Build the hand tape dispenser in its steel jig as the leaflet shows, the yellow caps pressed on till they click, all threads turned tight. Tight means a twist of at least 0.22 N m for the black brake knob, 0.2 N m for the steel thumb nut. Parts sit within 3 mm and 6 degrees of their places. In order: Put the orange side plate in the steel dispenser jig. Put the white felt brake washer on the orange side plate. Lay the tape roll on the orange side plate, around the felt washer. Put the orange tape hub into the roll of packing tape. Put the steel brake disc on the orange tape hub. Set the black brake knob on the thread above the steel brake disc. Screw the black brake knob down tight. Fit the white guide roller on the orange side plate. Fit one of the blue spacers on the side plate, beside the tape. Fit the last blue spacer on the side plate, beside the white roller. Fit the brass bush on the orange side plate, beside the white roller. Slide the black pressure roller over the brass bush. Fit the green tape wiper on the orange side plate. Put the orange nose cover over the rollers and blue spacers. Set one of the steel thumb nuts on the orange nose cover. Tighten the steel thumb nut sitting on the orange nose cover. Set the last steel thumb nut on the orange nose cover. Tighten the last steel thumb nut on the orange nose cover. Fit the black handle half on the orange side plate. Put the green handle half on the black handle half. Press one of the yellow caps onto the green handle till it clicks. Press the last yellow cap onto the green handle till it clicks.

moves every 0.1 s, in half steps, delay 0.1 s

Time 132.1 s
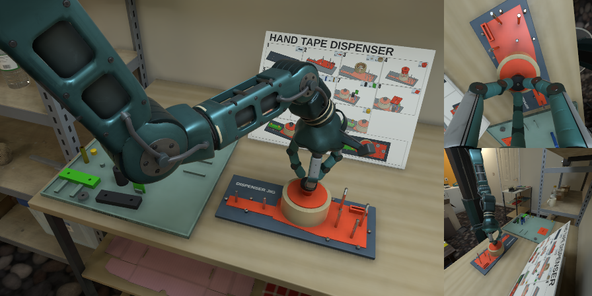C539 R545627382500600500404500471021t500481652i516509652m483510653e475567337

R497510500
R497518500500510500500
R500514500500544500500
R499510499500580503500t500500501
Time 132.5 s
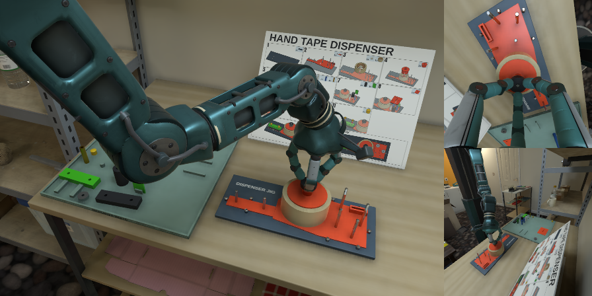C539 R545628382500600500403500477021t500482652i517510652m483510653e475567338

R499510501500604503500
R499510501499616501500i500500501m501499499
R499510501499622501500t500499501
R499510501499622501500
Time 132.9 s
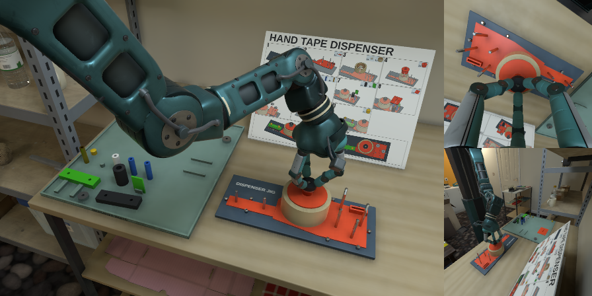C539 R545628382500600501420499560021t500482652i517510652m484509652e482561348

R499510501499620501500
R499510501497620503500t500498502
R499504499497590503500
R499494499499542501500
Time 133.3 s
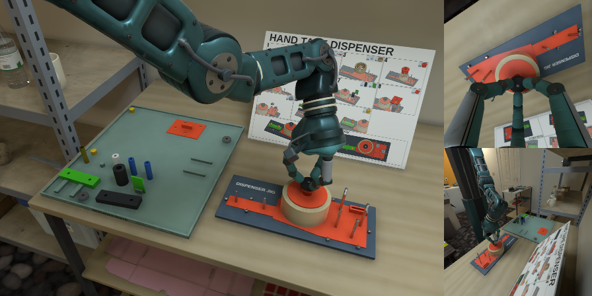C539 R545628382500600501481499598020t500482652i517510653m484509652e493551357

R497492500500480503500i499499500
R499494501501422501500
R496496499500390500500t500500499
R497496497501380499500i501500500
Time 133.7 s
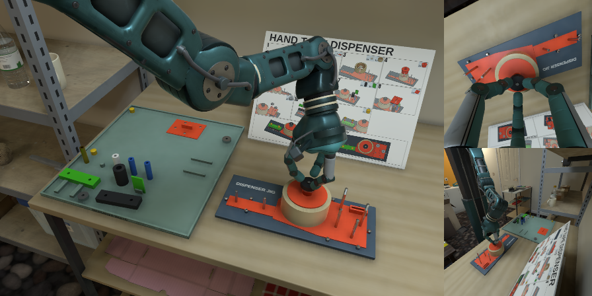C539 R545627382499600501455499590021t500480654i516509653m484509652e491553356

R499498499501378499500t500501499
R501502499501380499500
R503502500501384499500
R501500499501390499500
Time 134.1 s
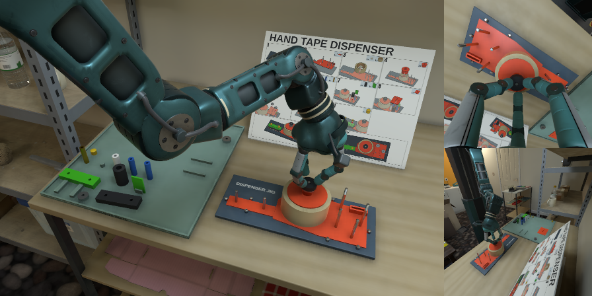C539 R544627382498600500402499522021t500481653i517510653m484509652e479564344

R500504500501410499500
R500516500503450497500
R500522500501500499500
R499518499500552500500
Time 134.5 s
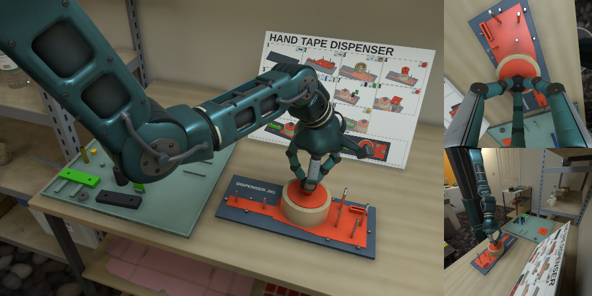C539 R545628382500600500404500471021t500482652i517510652m484509652e475567338

R499518499500588503500
R497518500500608503500m500500501
R497516500499618501500t500499500
R497516500499624501500i499500501
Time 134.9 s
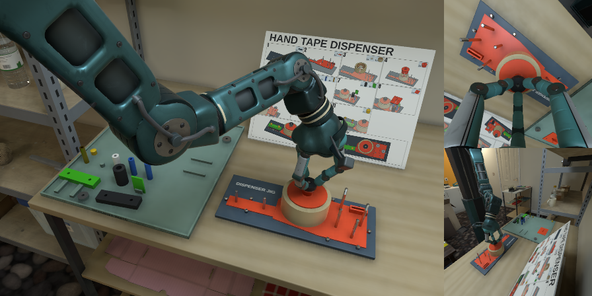C539 R545628382500600501406500534020t500482652i517510652m484509652e478565343

R497516500497624503500m499500501
R497516500497618503500
R497516500497610503500t500499501
R497508497499582501500
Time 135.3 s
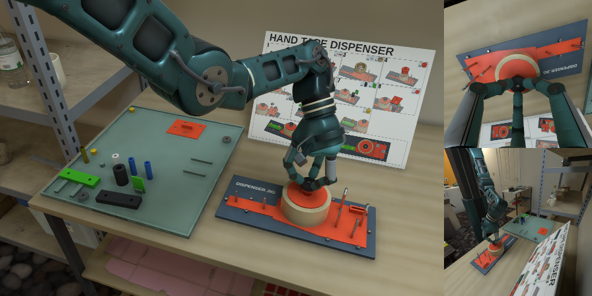C539 R545628382500600501465499593021t500481652i517510652m484509652e490554355

R496494499499540501500
R497490500499482501500
R500492500499424501500
R497496497500390500500
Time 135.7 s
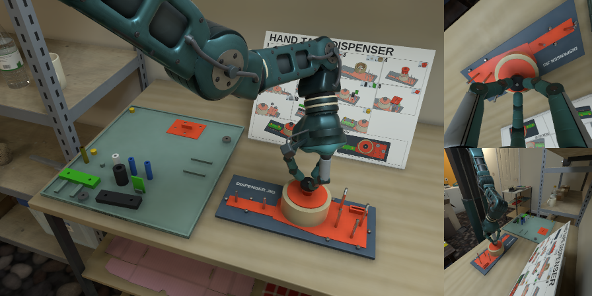C539 R545627382499600501465499594021t500480653i516509653m483510653e491553356

R496498496501380499500t500501500
R497498497500380497500
R501500499500380497500
R503502500501384499500
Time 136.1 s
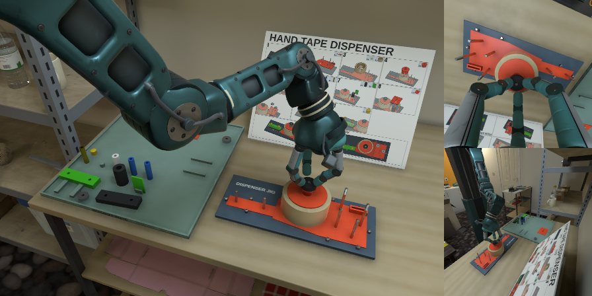C539 R544627382499600500410499543021t500481653i516509653m483510653e481562347

R501502499501390499500
R501504499501410499500
R500516500501450499500
R500522500501500499500
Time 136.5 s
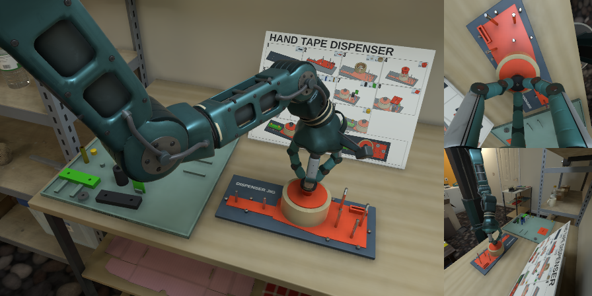C539 R545627382500600500404500473021t500481653i516509653m483510653e475567338

R499518499500552500500m500500499
R497518500500588503500
R497518503500604503500t500499500i501501501m501499499
R497516503500612503500
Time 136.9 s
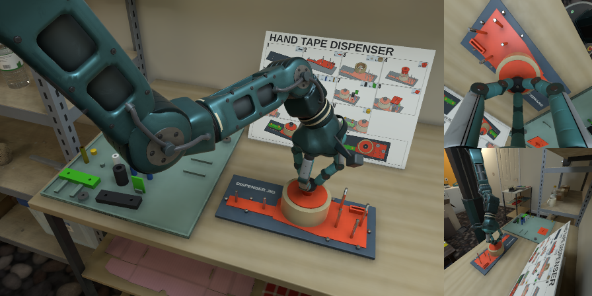C539 R545628381500600501401500513021t500482653i515509652m482510652e476566341

R499516504499614501500m502499500
R500512500497604500500
R499500499497564500500i500500501
R497490500499526501500m501499500
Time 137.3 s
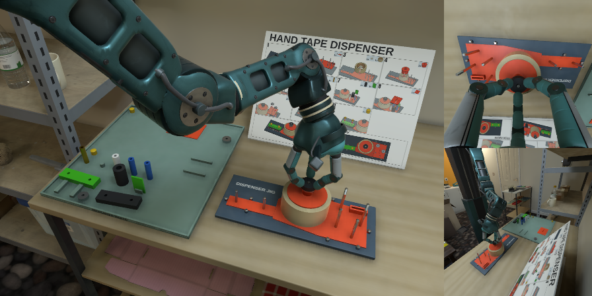C539 R545628382500600501437500578023t500481652i518510653m483510652e485558352

R497488500i499499500
hold
Rm499500500
hold
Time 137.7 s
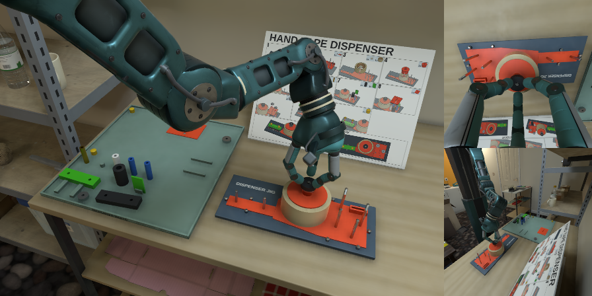C539 R544627382500600500439499579021t500481653i517510653m484509652e485558352

R503500500500492500500t500497500i502501500m496502500
R503500500500456500500t500493500i506503500m493504500
R500500500500420500500
R499500499500402500500
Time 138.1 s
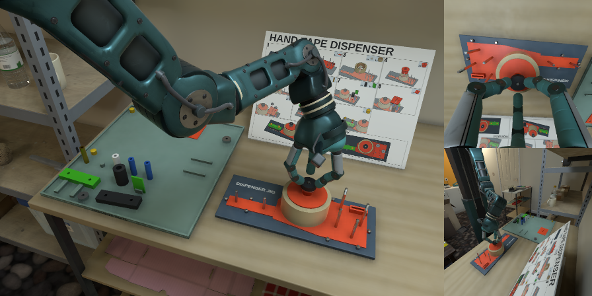C539 R545627382499600500424499565029t500476653i520511653m480512652e484559350

R499500499501408499500
R499508499500446497500
R501514499500482497500
R500516500500496500500
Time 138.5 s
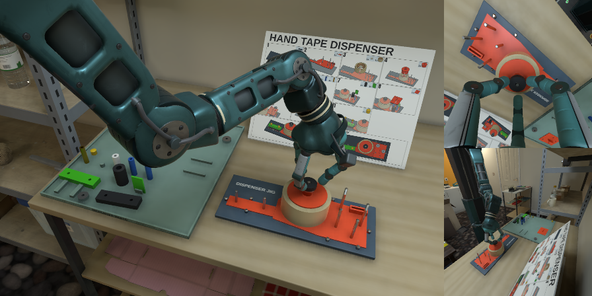C539 R544628382500600500402500518036t500474653i523513653m477513652e477565342

R500512500
hold
R500502500
hold
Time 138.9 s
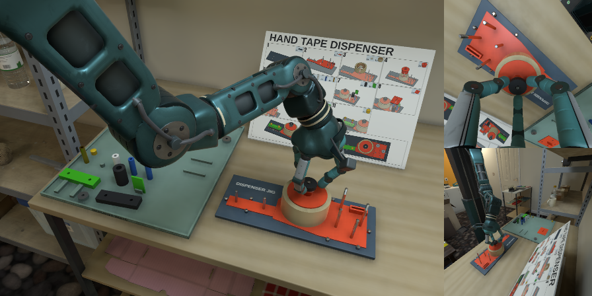C539 R545630382500600500402500518036t500474653i523513653m477513652e477565342

R500500500
Rt500504500i496498500m503498500
Rt500505500i495497500m504498500
Rt500505500i495497499m504498500
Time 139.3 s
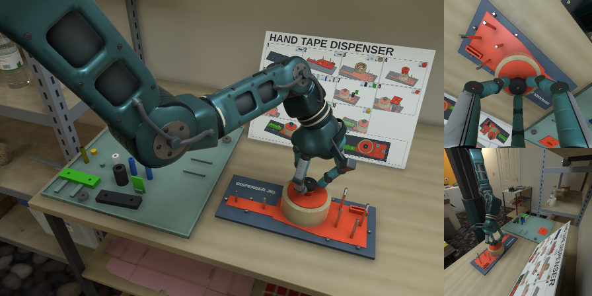C539 R545630382500600500402500518031t500476653i521512653m479512652e477565342

Rt500501500i499499499m504498500
Rt500502499i496498498m501499499
Rt500514494i482489491m516491492
Rt500525487i470482481m527484482
Rt500523488i471483482m526485483
R500498500500502500500i473484482m525485484
R500498500500504500500i473484483
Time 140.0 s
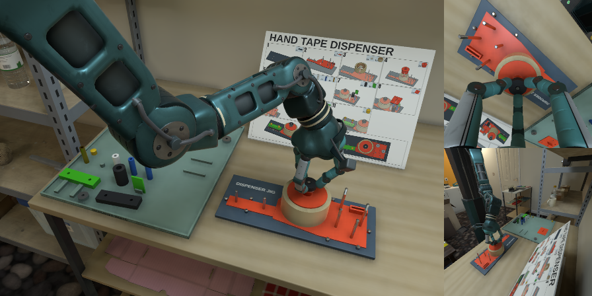C539 R545630381500600500402500518026t500479652i518511652m482511652e477565342

R500498500500508500500
R500498500500512500500
R500498500500514500500t500525487i470482479m528484481
R500500500500516500500t500527485i467481476m531482478
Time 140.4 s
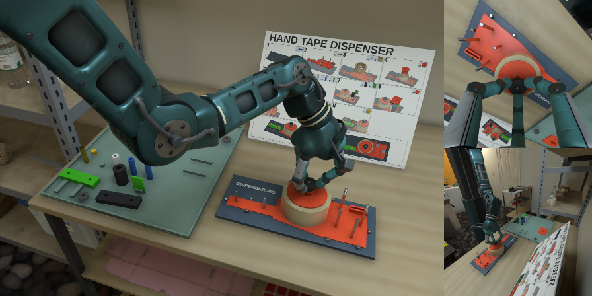C539 R545630382500600500403500523026t500479652i518511652m482511652e478565343

R500500500500518500500t500530482i464479472m534480474
R501498501500520500500
R501498501500522500500m533481475
R500500500500524500500
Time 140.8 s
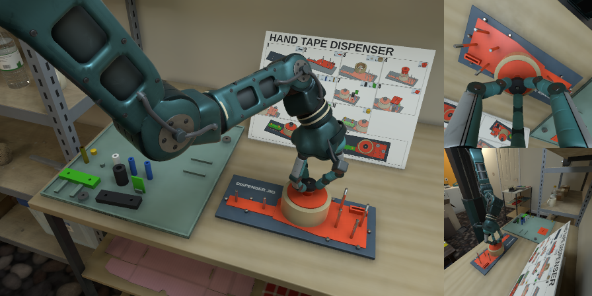C539 R544630382500600500406500535025t500479652i518510652m483510651e479564345

R500500500500524500500
R501508499499524501500t500522487i467481475m530483477
R501508499499526501500t500523486i467481474m531482476
R501508499499528501500
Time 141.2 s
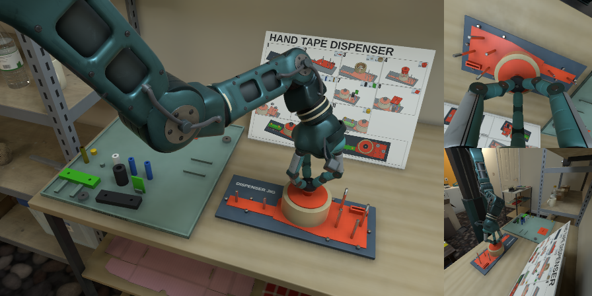C539 R544629382500600501413500550017t500484649i516509651m485509650e481562347

R500508497500528500500
R500508497500528500500
R500508497499530501500
R500508497499532501500
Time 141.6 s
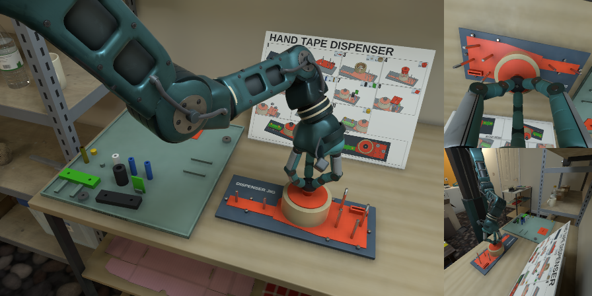C539 R544629382500600501424500565017t500484650i516509651m485509650e483560349

R500508497499532501500
R500508497499532501500
R500508497499534501500
R500508497500536500500
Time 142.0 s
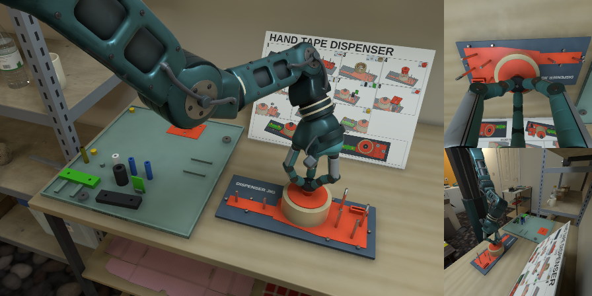C539 R545629382500600500440500580018t500484650i516509651m485509650e486557353

R499508496500536500500
R499508496499536501500
R499508496500536503500
R496508496500538503500
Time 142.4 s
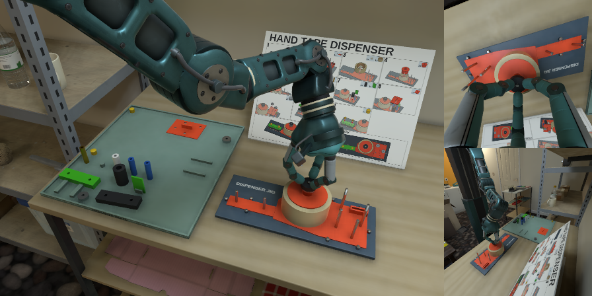C539 R545628382501600500460500592018t500484650i516509651m485508650e490553356

R496510496499538501500
R494510497499538501500
R494510497499536501500
R494510497499524501500
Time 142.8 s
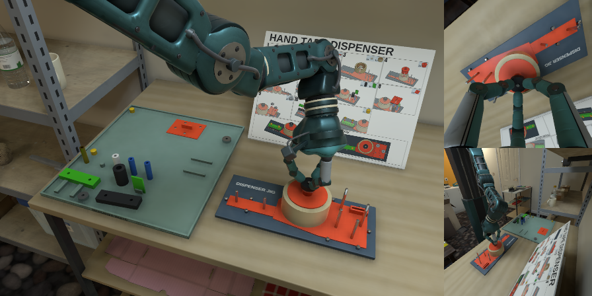C539 R545628382500600501487499599018t500484650i516509651m486508650e497546360

hold
hold
R501500501500500500500
hold
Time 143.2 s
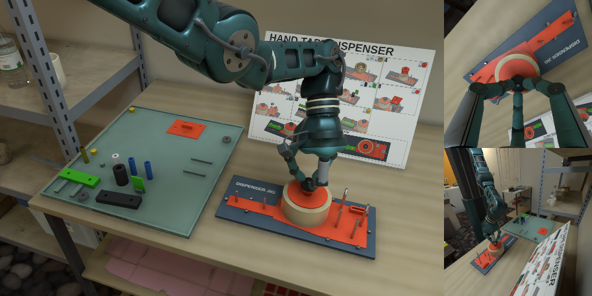C539 R545628382500600501493499600018t500484650i516509651m486508650e498545360

hold
hold
R500500500500500500500
hold
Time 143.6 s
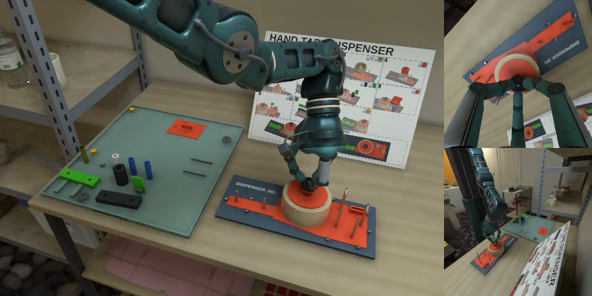C539 R545628382500600501491499600018t500483650i516509651m486508650e498545360

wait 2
Ri466480473
Rt500520488i471483479m525485481
Rt500507496i486492492m511494493
Rt500494501i502501499m496503500
Rt500490502i507504501m491505502
Rt500489503i508504502m489506503
Ri506504502m493504503
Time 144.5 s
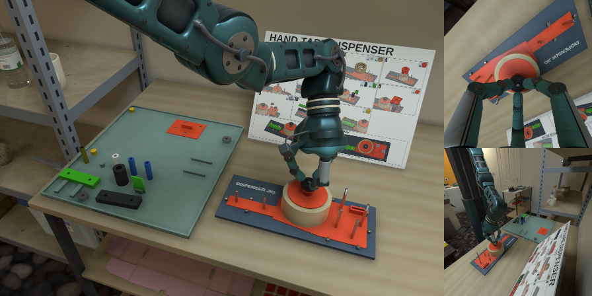C539 R545628382500600501491499600023t500479651i517510651m484509650e497545360

Rt500498501m498501501
Rt500501500i500500499
Ri499500500
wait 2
R494490500500506500500
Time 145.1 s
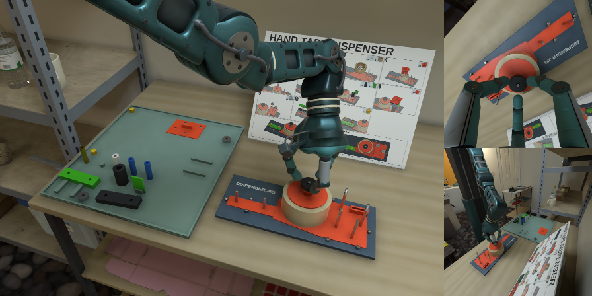C539 R545628382500600501491499600036t500473653i523513653m477513653e498545360

R486480503
R467474515500494500500
R444476531499480499500
R418486548499470499500
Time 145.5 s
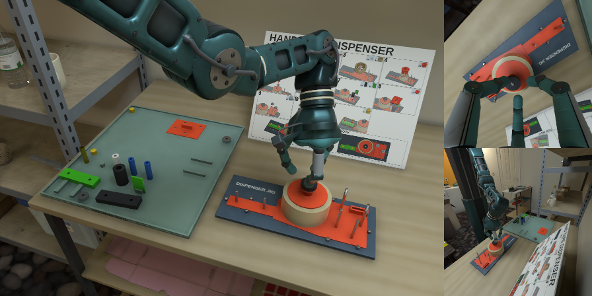C539 R541624384500600501490499599036t500474653i523513653m477513653e493550358

R400494557501462499500
R389500557503456497500
R383502557504452496500
R382500553504452499500
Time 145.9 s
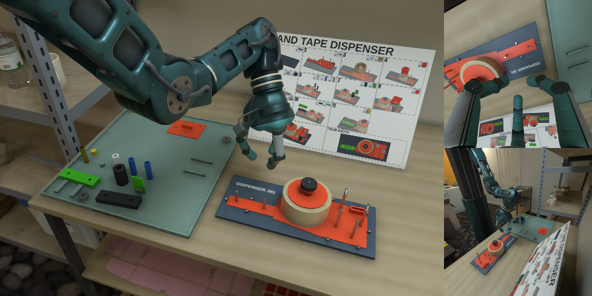C539 R519623396502600502462499592036t500474653i523513653m477513653e477559357

R380500548503452500500
R380500543499450501500
R378500540497448503500
R378500537496448504500
